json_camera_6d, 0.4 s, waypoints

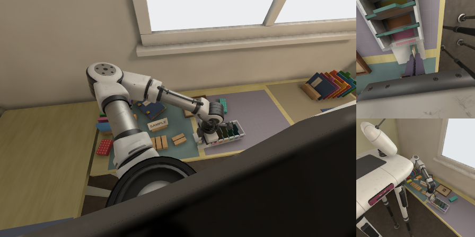R 130 107 648, 0 56 83, 25 80 -54, 3. Base. Head -20 56. Camera 649, 0 -56 -83
{"arm": {"position": [0.130, 0.107, 0.648], "rotation": [0.967, -0.209, 0.143, 0.253, 0.801, -0.543], "gripper": 0.003}, "base": [0.000, 0.000, 0.000], "head": [-0.355, 0.982]}

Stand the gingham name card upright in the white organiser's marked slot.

{"arm": {"position": [0.130, 0.109, 0.651], "rotation": [0.968, -0.208, 0.143, 0.253, 0.801, -0.543], "gripper": 0.004}, "base": [0.000, 0.000, 0.000], "head": [-0.354, 0.981]}
